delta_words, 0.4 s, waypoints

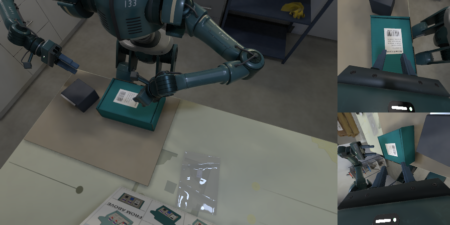R -396 587 516, 77 59 -25, -57 81 16, 40. L -125 630 412, -54 77 33, 53 1 85, 40. Base. Camera 810, -1 89 46, 100 1 0

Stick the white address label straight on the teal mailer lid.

R left 2 up 1 tipaway 0 L right 19 up 7 near 8 tipaway 1 cw 1
